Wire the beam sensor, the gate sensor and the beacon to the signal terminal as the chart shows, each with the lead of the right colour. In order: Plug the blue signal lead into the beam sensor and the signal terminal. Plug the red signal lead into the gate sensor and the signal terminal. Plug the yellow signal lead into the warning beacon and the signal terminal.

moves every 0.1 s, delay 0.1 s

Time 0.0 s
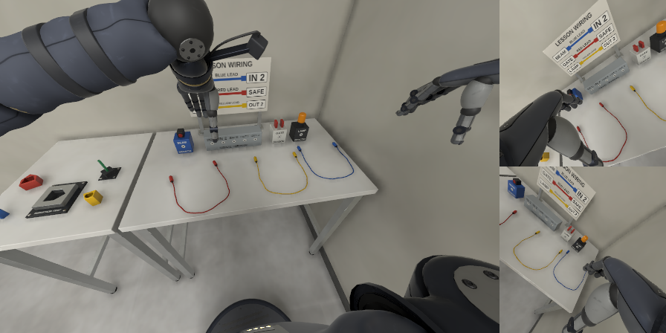C545 R597547328500600500474500597096t515488623i521606624m504606625r487607622l472604602e634538243 L477554340500600500526500403096t515512623i521394624m504394625r487393622l472396602e410525287

hold
Lm500502500
Li498500500m500519499r500511501l500502501
Li496500500m500544485r500542494l502524507
Li495500500m502555462r502563467l506554496
Lm502541456r503551448l507561468
Li498500500m502518469l505539455
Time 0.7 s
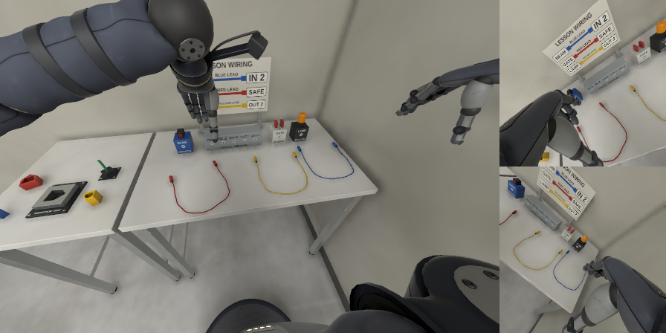C545 R597547328500600500474500597096t515488623i521606624m504606625r487607622l472604602e634538243 L477554340500600500526500403076t515512623i517395624m505447600r488449603l476437606e410525287

Ll501511465
Lm500501494l500499484
Lm500500495r500500495l500499494
Rm500498500 Ll501500497
Ri498500500m500481499r500489501l500498501
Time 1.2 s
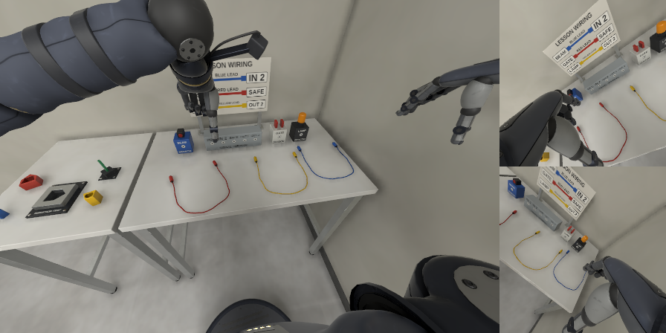C545 R597547328500600500474500597096t515488623i521606624m504606625r487607622l472604602e634538243 L477554340500600500526500403072t515512623i516395624m506456575r490460568l478461561e410525287

Ri496500500m500456485r500458494l502476507
Ri495500500m502445462r502437467l506446496
Rm502459456r503449447l507439468
Ri498500500m502482469r502476456l505461455
Rl501489465
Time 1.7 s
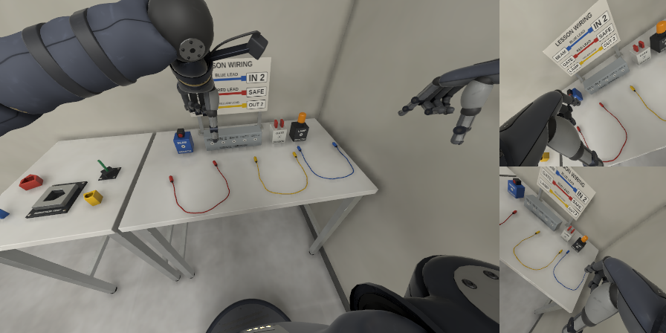C545 R597547328500600500474500597072t515488623i516604624m506546585r490540580l478541587e634538243 L477554340500600500526500403072t515512623i516395624m506456574r490460566l479461560e410525287

Rm500499493r500500496l500501484
Rt500501500i500499500r500501496 Lt500499500i500501500
R496502503501498499500t500509501i500491501r500501496l501500497 L500502502500502501500t500491501i500509501
R489506509503495498500t500513501i500488501 L500505504501504503500t500488501i500512501
R481511516504492497500t500515501i500485501 L501509507502507505500t500485501i500516501
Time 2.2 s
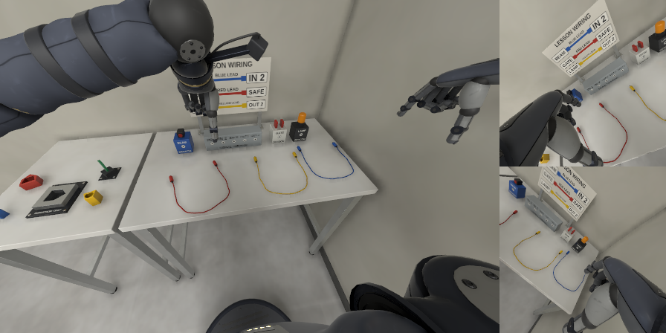C545 R595548329501600501472499596063t515493624i516599625m506543575r490540567l479539561e634538244 L477555341499600500524500403064t515507624i516401625m506456574r490460566l479461560e410525288

R475515522506490496500t500513500i500486500l500500499 L501513510503510507500t500487500i500514500
R472517525507488495500t500513500i500487500 L501515512504512509500t500487500i500513500
R469519527508486494500t500514500i500488500 L501515512504513509500t500486500i500513500
R468519527509485494500t500513500i500488500 L501515512504514509500t500487500i500513500
R469519526509485494500t500510500i500489500 L501516512504514510500t500490500i500511500
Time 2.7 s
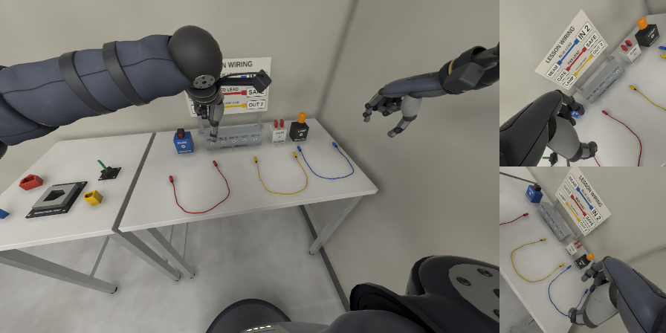C545 R581557343509599515451492586031t515515624i516578625m506543575r490540566l479539560e635543256 L478562347484598508502509400031t515486624i516423625m506456574r490460566l479461560e411528289

R470518526509485494500t500508500i500495500 L501515512504514510500t500492500i500504500
R470518526509485494500t500502500i499496500 L501515511504514509500t500498500i500503500
R470518526509486494500t500503500 L501515511504514509500t500497500i499501500
R470518526509486494500t500503499i500495499m500500499 L500516511504514509500t500498499i500504499l500500499
R471518525509485494500t501512497i502487497m500500497r500500497l500500498 L501515511504514510500t501487497i501513497m500500498r500500498l500500498e498503500
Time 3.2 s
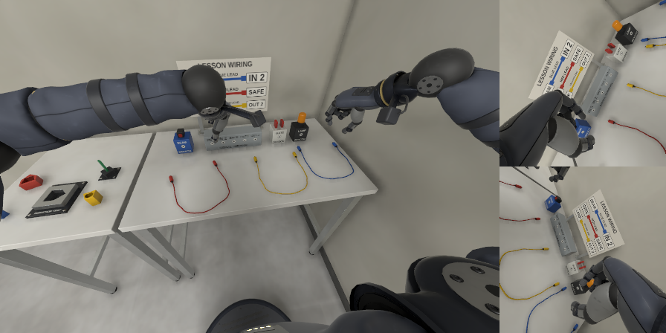C545 R564567358513593534427486567018t515523624i515569625m506543574r490540566l479539560e631553275 L478571354470593522473513405019t515477624i515430625m506456574r490460566l479461560e410532290

R471518525509485494500t500503499i500496499m500501500r500500499l501500500 L501515511504513510500t500496499i500504499m501500500r500499499l500500499
R472518525509486494500t501507499i501493499m500500498r500501498l500500498 L501515511504513509500t501490498i501509498m500500498r500499498l500500498
R472518526509486494500t499494502i498508502m500500502r500500502l500500501 L500516511504514509500t499506502i499493502m500500501r500500501l500500501
R470518526509485494500l500500501 L500516511504514509500
R470519526509485494500i499507501 L500515511504514509500m500500502
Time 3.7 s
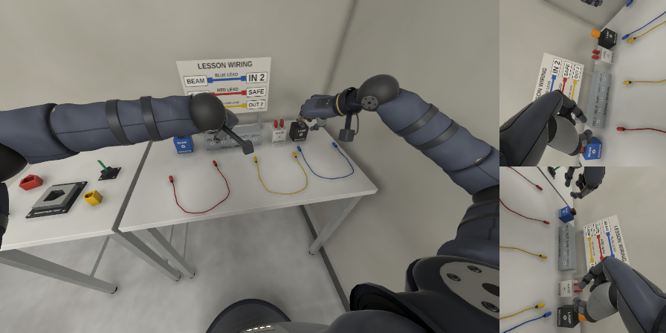C545 R548577374512584552410487541010t515529624i516565625m506543573r490540565l478539559e622565291 L478579361461584537446512416009t515470623i516436624m506457573r490460565l479461559e409535291

R471519526509485494500e480515521 L500516511504514510500
R471519526509485494500 L500516511504514510500
R471518526509486495500 L500515511503513509500
R472517525508487495500 L500515511503512508500
R476516523507488495500 L500514510503511507500
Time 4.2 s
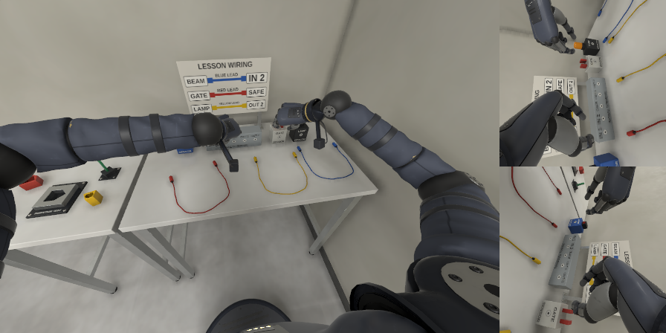C545 R532587389504574567401494513017t515525625i515569625m506543574r490540566l479539560e610575304 L478588368458574553425506434016t515475625i515432625m506457574r490460566l479461560e409539291

R479514519506490496500 L500512508503510506500
R483510515505492497500 L500508506502508505500
R488507511504494498500 L500506504501506504500
R493504506502497499500 L500504502501503502500
hold
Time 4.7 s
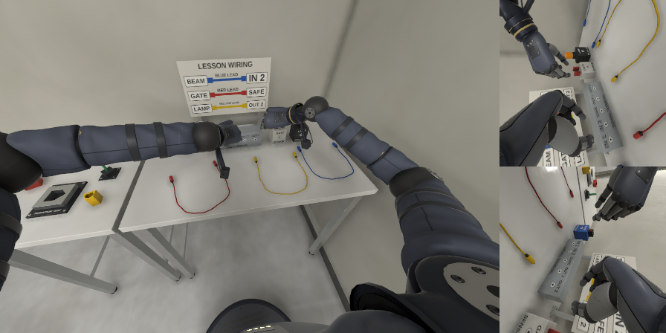C545 R522593399497567574400500496017t515525625i515569625m506543574r490540566l479539560e600579311 L478593372460567562416500446016t515475625i515432625m506457574r490460566l479461560e409542292

L500500500
Le502495500
R500500500
hold
hold
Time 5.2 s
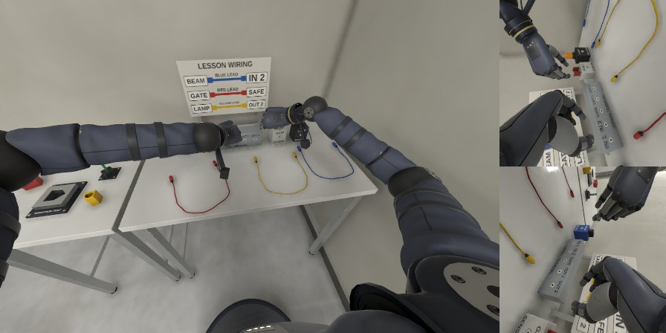C545 R522593399497567574400500496017t515525625i515569625m506543574r490540566l479539560e599579311 L478593373460567563416500446016t515475625i515432625m506457574r490460566l479461560e409541292

Re497505500
Re491517499
Re485526498
Re482527498
Re480525498
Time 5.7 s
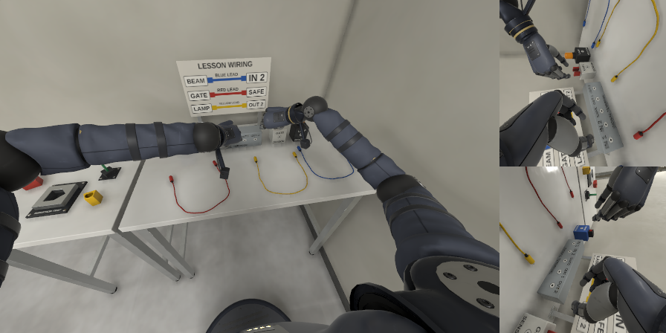C545 R522593399497567574400500496017t515525625i515569625m506543574r490540566l479539560e596586311 L478593373460567562416500446016t515475625i515432625m506457574r490460566l479461560e409541292

Re477525498
Re474525498
Re471524498
Re469521498
Re467519498
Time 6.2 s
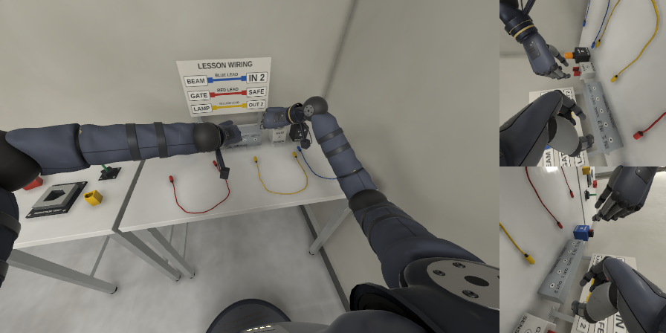C545 R522593399497567574400500496017t515525625i515569625m506543574r490540566l479539560e582600310 L478593373460567562416500446016t515475625i515432625m506457574r490460566l479461560e409541292

Re465517498
Re471512499
hold
hold
hold
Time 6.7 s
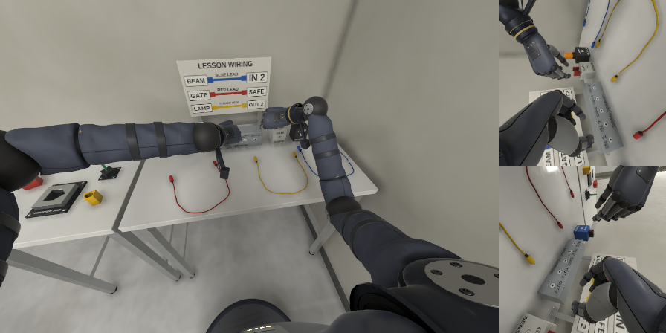C545 R522593399497567574400500496017t515525625i515569625m506543574r490540566l479539560e568607309 L478593373460567562416500446016t515475625i515432625m506457574r490460566l479461560e409540292

B502500495
B509500483
B518499467
R502502503 L502502503500501500500 B525499452
B530498443
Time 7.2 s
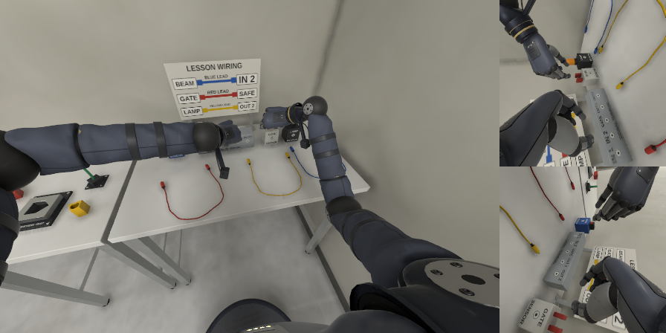C545 R522592399498567574400500497017t515525625i515569625m506543574r490540566l479539560e567607310 L478592373461567563415500447016t515475625i515432625m506457574r490460566l479461560e408540289

R502502501 B534498436
R502500499 L502499499 B535498434
B534498436
B531498442
B525499453
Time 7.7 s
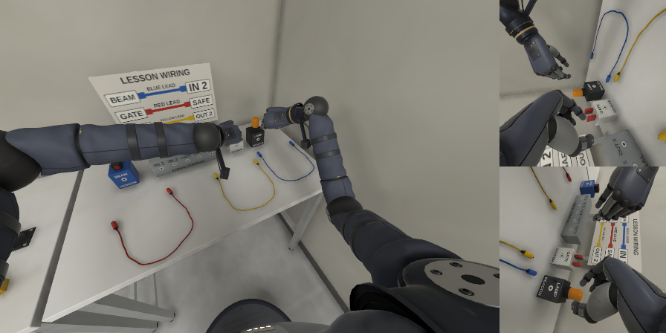C545 R523593399497567574400500496017t515525625i515569625m506543574r490540566l479539560e566607309 L479593373461567563415500447016t515475625i515432625m506457574r490460566l479461560e408541287

R499499499 L499499499 B517499468
B509500483
R496497497 L497498497
hold
R499499499
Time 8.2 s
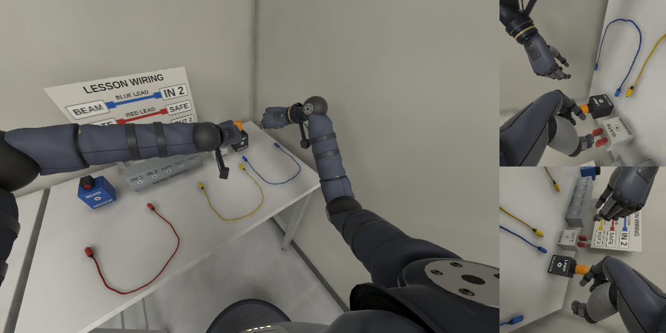C545 R522593399497567574400500496017t515525625i515569625m506543574r490540566l479539560e568607309 L478593373461567563415500447016t515475625i515432625m506457574r490460566l479461560e409540292

hold
hold
hold
hold
hold
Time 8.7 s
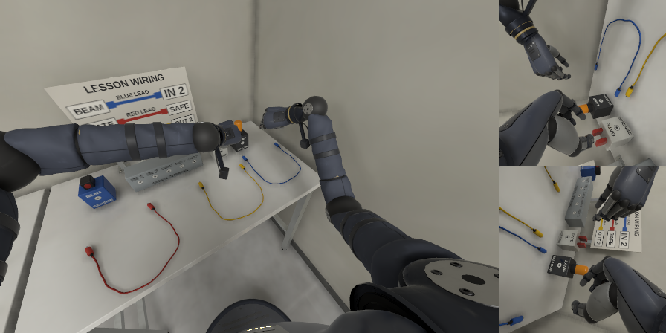C545 R522593399497567574400500496017t515525625i515569625m506543574r490540566l479539560e568607309 L478593373461567563415500447016t515475625i515432625m506457574r490460566l479461560e409541291

hold
R501501501 L501501501
R504505506500501500500 L505505506
R508511512 L509511512
R512518519500502500500 L515518519
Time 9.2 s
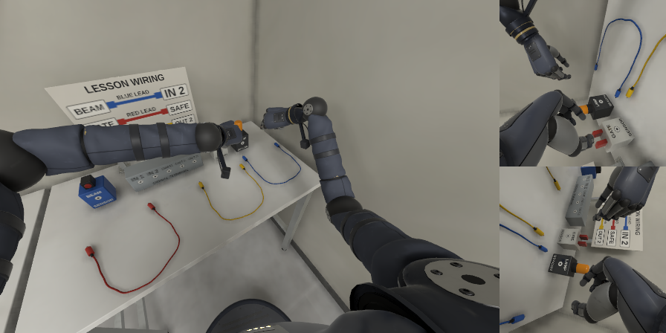C545 R523595401498567574400500497017t515525625i515569625m506543574r490540566l479539560e568607309 L480594375461567563415500447016t515475625i515432625m506457574r490460566l479461560e410541292

R516523525500503500500 L519523525
R518527529500503500500 L522527528500499500500
R518529529501503500500 L522530529
R517530526501503500500 L521531527
R515529523 L517530523e532531505
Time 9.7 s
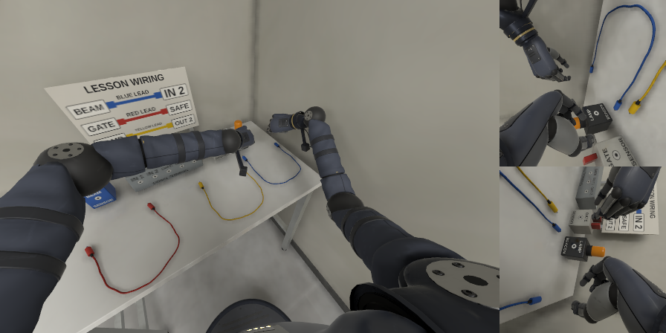C545 R532609415502567574400500502017t515525625i515569625m506543574r490540566l479539560e568605310 L490609389460567562416500446016t515475625i515432625m506457574r490460566l479461560e426552299

R510527517500501500500 L513527517e523536500
R506525512 L508525512e518535498
R503519508501501500500 L504521507e513529497
R502514504 L502515504e509522497
R501508501 L501508501e505512499
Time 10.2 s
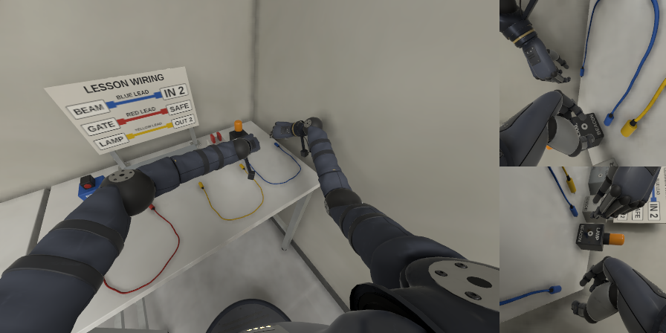C545 R537622423503567574400500504017t515525625i515569625m506543574r490540566l479539560e567603312 L496622396460567562416500446016t515475625i515432625m506457574r490460566l479461560e439569299

L500502500e500504499
hold
hold
hold
hold
R501507501500499499500 L500506501e503508498
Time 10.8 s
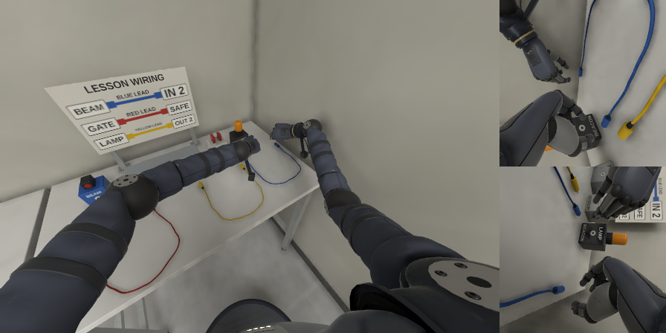C545 R537624423503567574400500504017t515525625i515569625m506543574r490540566l479539560e566603312 L496624397460567563416500446016t515475625i515432625m506457574r490460566l479461560e440572299

R501514502 L500513501e506516497
R500517502500499500500 L500518501
R501518502 L500518501
R501516501500499500500 L500515500
R500512500 L500512500
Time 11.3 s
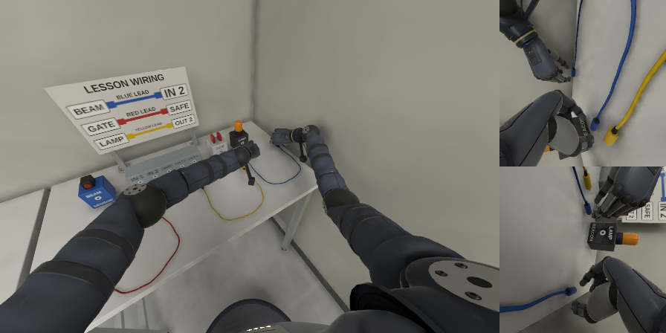C545 R537632424502567574400500503017t515525625i515569625m506543574r490540566l479539560e565603313 L496631397460567563416500446016t515475625i515432625m506457574r490460566l479461560e443578297

R500506500 L500507500
hold
R499500499 L500500499500500501500
hold
hold
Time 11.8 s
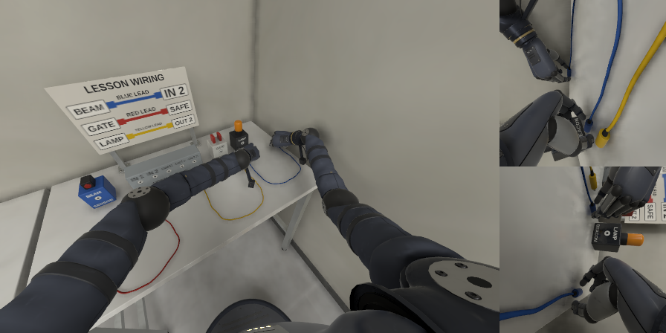C545 R537634424502567574400500502017t515525625i515569625m506543574r490540566l479539560e565603313 L496634397459567562416499446016t515475625i515432625m506457574r490460566l479461560e444580297

R500501500t500506500i499497500 L500501500t500494500i500504500
R500502500i500496500 L500502500t500493500i500505500
R500502500t500506500i500496500 L500502500i500505500
R500502500t500505500i500495500 L500502500t500495500i500505500
Rt500505500i500495500 Lt500495500i500505500
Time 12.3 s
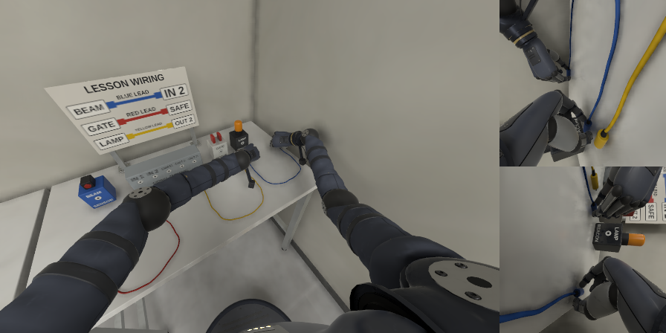C545 R537635424502567574400500502009t515531625i515565625m506543574r490540566l479539560e565603313 L496635397460567563416499446007t515469625i515437626m506457574r490460566l479461560e445580296

Rt500505500i500495500 Lt500495500i500506500
Rt501504499i501496499
Rt501509497i501491497m500500497r500500498l500500498 Lt501494498i501507498m500500499r500500499l500500499
Rt502514495i503486495r500500497l501500497 Lt501487495i502513495m500500497r500500497l500500498
Ri502487495m500500497 Lt502482493i503517493l501500497
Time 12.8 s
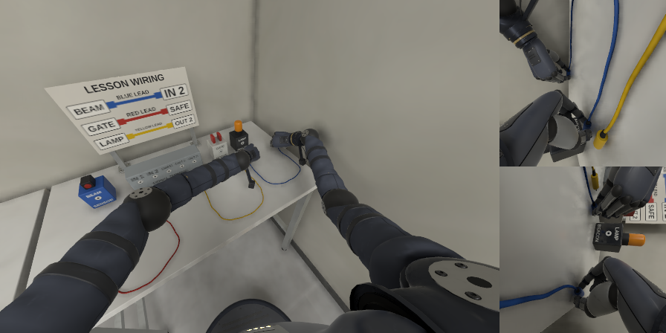C545 R537635424502567574400500502003t515535624i515561625m506543573r490540565l478539559e565603313 L496635397460567563416499446003t515466625i516440626m506456574r490460566l479461559e445581296

Rt500508497i501491497m500500497r500500497l501501497 Lm500500497r500500497
Rt500506498i501493498m500500497r500500497 Lt502482494i503517494m500500497r500500497l501499497
R500499500m500500497l500500498 L500499500m500500497r500500497
R499490499m500500497r500500497l500500498 L500490499m500500497r500500497l500500498
R499479498m500500497l500500498 L499479498500500499500m500500497r500500497l500500498
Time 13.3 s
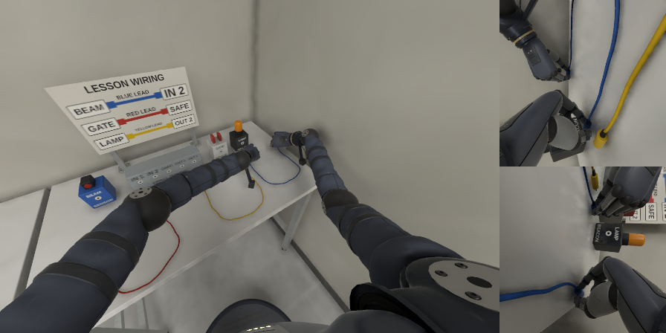C545 R537635424502567574400500502003t515535624i516561625m506544568r490540561l479540555e565603313 L496635397459567562416499446001t515465624i516441626m507456569r491460561l479460555e445580296

R498468497 L497468497
R496459496500501500500m500500497r500501498l500501498 L495459496i503518493m500500497r500499498l500499498
R494453495 L494453496
R492451493 L492451495m500500497r499499498e481473504
R488452490500499500500m500501499r500501499 L488453491e474472500
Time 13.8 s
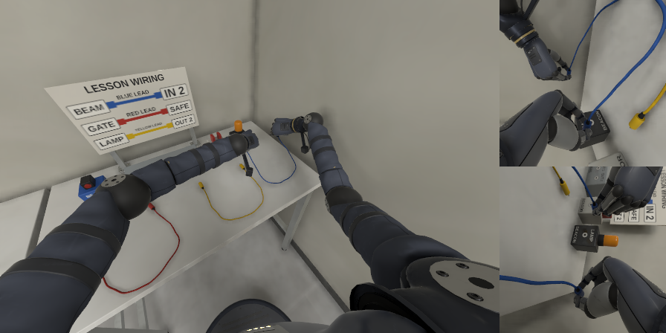C545 R535614422503567574400501503003t515535624i516561625m506544564r490541558l478541552e567602313 L494614396460567563416500446001t515465624i516441626m507456565r491460558l479459552e436572298

R482456486500498501500 L482457486m500499498r499499499l500499499e469476497
R473467479500496500500e491500501 L472467479e461483493
R465478473500495500500r499502499l500501500 L465479473e454489487
R461490470500495500500t501507498i501492498 L460491469t503483494r500498499
R461497469500494500500t501506498 L459498468
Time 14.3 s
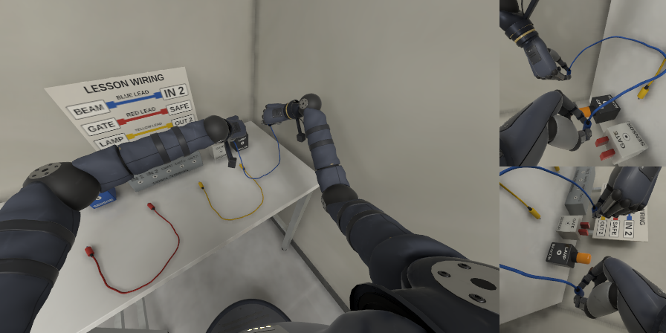C545 R521595411498567575400500497003t515535624i516561625m506545563r490542557l478541552e564601315 L480595385460567563416500446002t515465624i516441626m507455563r490459556l478458551e417561296

R461500468499493500500 L460501468
R461501468499493500500t501507498 L460502469
R460501469500494500500t500506499 L460502469e458499469
R460501468500494500500 L459502468e461496467
R460500468500493500500 L459502468
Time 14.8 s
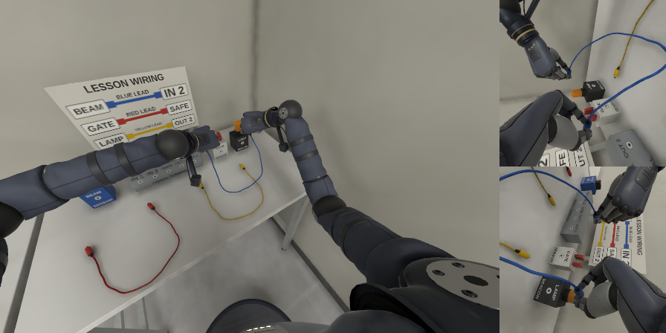C545 R498596393489567573401501485003t516535624i516561625m506545563r489543556l478542552e558607310 L457595367460567563416500446002t515465624i516441626m507455563r490457556l478458551e392561281

R461500468500493501500t500507498e493504496 L460502468
R461501469500494501500e496502498 L460502468
R461501469500494500500t500508498e498499501 L460502468
R460500468500493500500t500507498e499495505 L459502468
R461500468500493500500e496495505 L459501468
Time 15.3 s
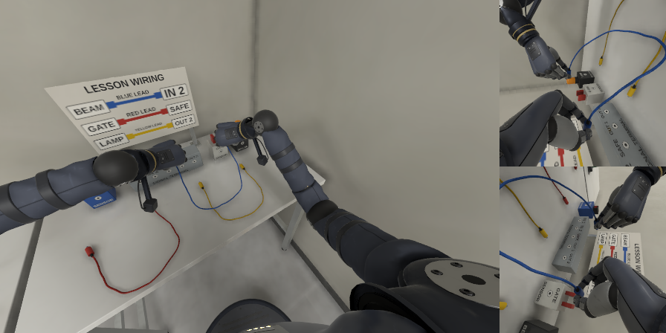C545 R476596376480567572404501473003t515535624i516561625m506545563r489543556l478542552e554610308 L435596349460567563416500446002t515465624i516441626m507455563r490457556l478458551e373560259

R461501468499493500500t500509497i501490497e493494505 L460501469500500500500
R460500469499494501500t500507498i500492498m500500499l500500499e495489509 L460501469
R461500469500494501500i501492497e494487510 L460502468
R461500468500493500500i501491497e492485511 L460501468
R461500468500493500500t501508498i502490497l501500500e490482513 L461500469
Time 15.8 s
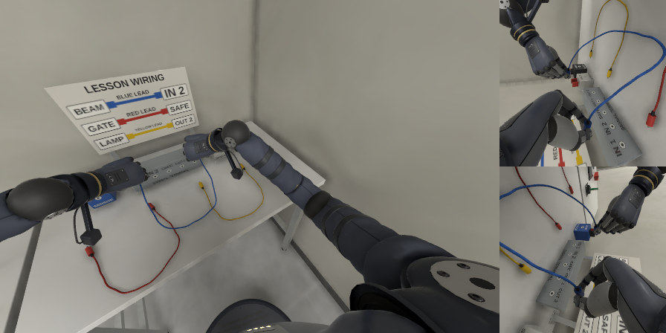C545 R453596358472567569408500462003t515535624i515561625m506545563r489543556l478542551e551605312 L412597331460567563416501446002t515465624i516441626m507455563r490457556l478458551e363557229

R461501469500493500500t501510497i502488497e483488507 L460501469
R461502469499494501500t501512496i502487496e474496499 L460502469
R460503470499494501500t500510497i501488496r500500499e470499495 L459504470
R460511477500494500500t500506498i501493497e470501493 L459512476
R461521486500494500500 L460522486
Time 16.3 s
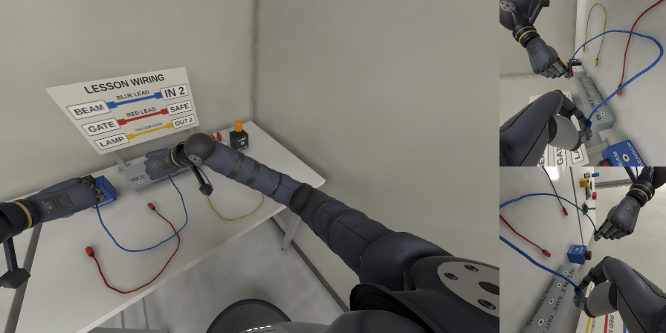C545 R430598341464567565413500451002t516535624i515561625m506545562r490543556l478542551e539599315 L390598315460567563416501446002t515465624i516441626m507455563r490457556l478458551e364554200

R467532500t500507498i502492498m500500501 L467532501
R475539512500498501500t500509497i502490497e488501495 L475539512
R482540519t500511497i502488497e496491505 L481540519
R486536522t500512496i501487495m500501500e498483511 L485536521
R489530521t501514496i502485495e495481511 L488529520
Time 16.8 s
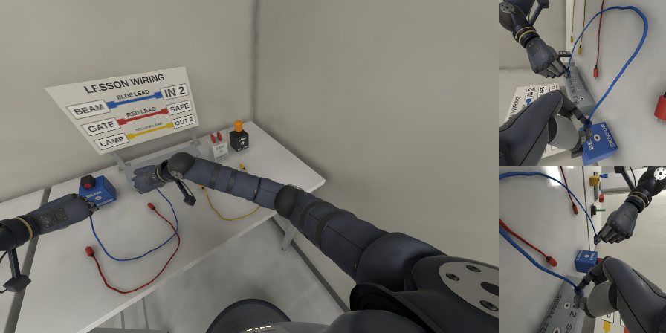C545 R415617344461567563415500447002t515536624i516561625m506545563r490543556l478542551e529598312 L374617318460567563416501446002t515465624i516441626m507455563r490457556l478458551e364555201

R490522519t501515495i502483494e492481508 L489522517
R491513517i503484494e490482506 L490513515
R493506513e491484505 L492506512
R497502508t501512496i503486495e495490503 L496502507
Rt500507498i501491498
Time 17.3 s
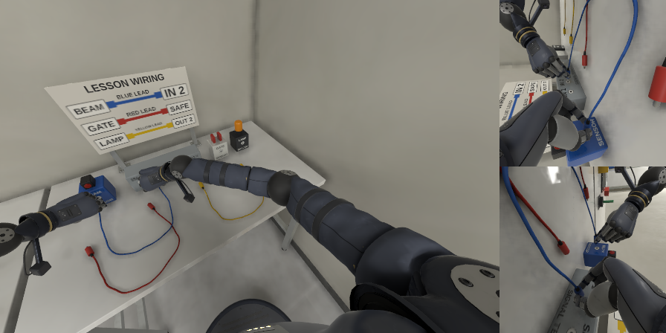C545 R410626353460567563415500447002t515536624i516561625m506545563r490543556l478542551e525588317 L369626327460567563416500446002t515465624i516441626m507455563r490457556l478458551e363559213

Rt500505498i500493498
hold
Rr500500501
Rm500499501
hold
hold
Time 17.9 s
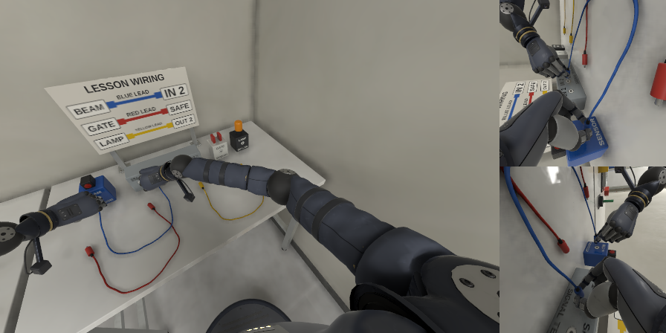C545 R410626354460567563415500447003t515535624i515561625m506545563r490543557l478542551e524588317 L369626327460567563416500446002t515465624i516441626m507455563r490457556l478458551e363560213

R500500502499504499500e497495501 L500499502
R499500504498508498500e495490502 L499498504
R498499504498508499500e494490502 L498498505
R498500504499505499500e494492501 L498498504
R497500504e494492501 L498499504
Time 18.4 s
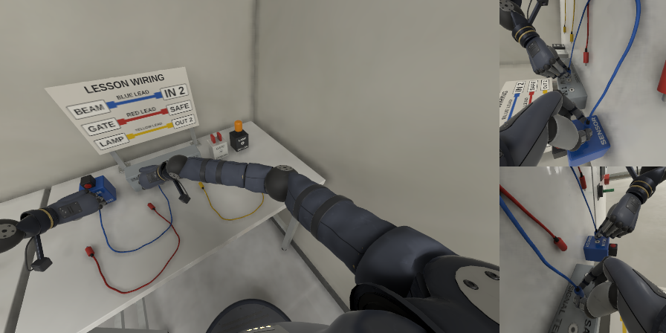C545 R409626355468569564411500455003t515535624i515561625m506544564r490543557l478542551e522585318 L368626329460567563416500446002t515465624i516441626m507455563r490457556l478458551e363560215

R497499505500501500500e495492501 L498499504
L499500503
hold
hold
hold
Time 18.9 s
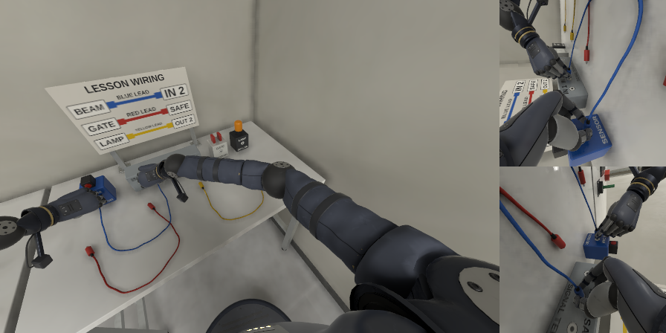C545 R408626357469569565410500456003t515535624i516560625m506544564r490543557l478542551e520582318 L367625330460567563416500446002t516465624i516441626m507455563r490457556l478458551e362560216

hold
R499500503t500511497i502489496l500500501 L498500503t502475490i505525489
R498500506t500513496i502487495e495494500 L496500505t503470487i506530485
R497500508t500515496i502486495m500501499r500500499e495492500 L494500506
R496501509t501518494i503483494l500500499e493491500 L492500507t502470486
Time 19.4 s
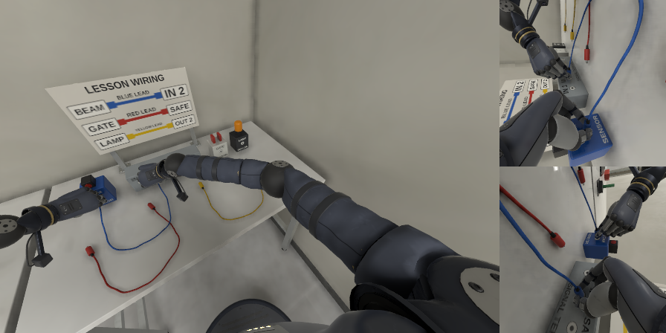C545 R408626358469570565410500456002t516535624i516560625m506544564r490543557l478542552e519581318 L367625331460567563416500446001t516464624i516442625m507455563r490457556l478458551e362561217

R496502510t501521492i503481492 L491501508i506530484
R497501512t502523491i504478491 L491501509
R497502512t502526489i505476489 L491502509
R498501511t501528487i505473487 L491501509
R498501511 L491501509
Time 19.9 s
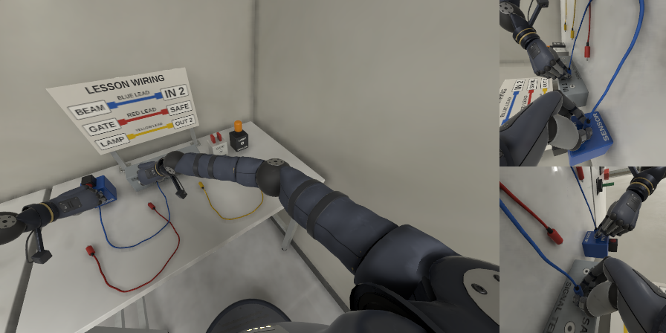C545 R406626360468570564410500456002t517535624i516559624m507545563r490543556l478542551e516579318 L365625333461567563415501447000t517464624i516441625m507455563r490457556l478458551e362562220

hold
R499502507 L493501506
R501502503 L496501503
R502502500 L499501501
R503502497 L502501499
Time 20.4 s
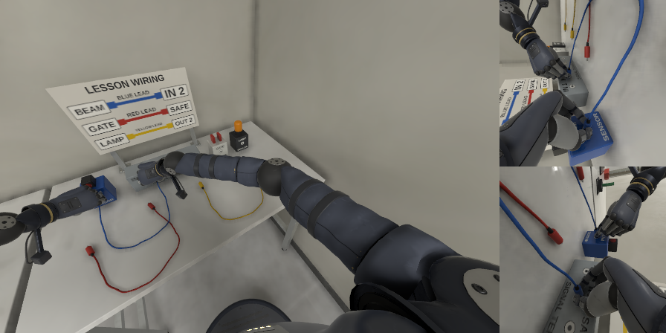C545 R407626359468570565410500456001t516536624i517559625m507545563r490543556l478542551e517579318 L366625332461567563415500447001t517464624i516441625m507455563r490457556l478458551e362561218

L502500499
Lt503469486i505530485
R501500498 L501500500
hold
Rt506527488
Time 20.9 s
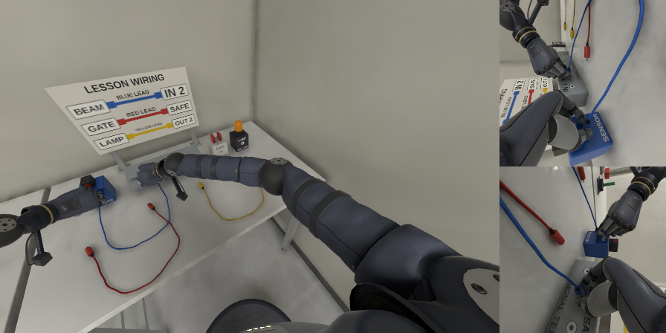C545 R408626358469569565410500457001t513537623i517560625m507545563r490543556l478542551e519579318 L366625331460567563416500446001t516464624i517442625m507455563r490457556l478458551e363561217

Lt504471487i505528487
L502500499t503474489i504525489
L502500498t503476490i504524490
Lt503477491i504522491
Lt504478491i504521491
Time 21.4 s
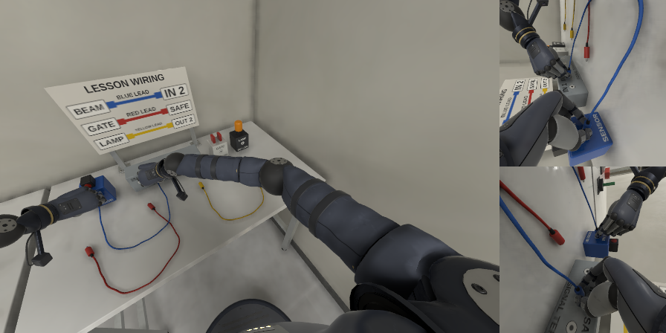C545 R408626358469569565410500457001t513537624i517560625m507545563r490543556l478542551e519579318 L367625331460567563416500446001t515464624i516441626m507455563r490457556l478458551e363561217

Lt503479492
Li502521491
Rt506521492i503478491 Lt502484495i501516494
R501499498t502507498i501492498 Lt501494499i501505499
Rt499499500i499501500 L501498499t501500500i501499500
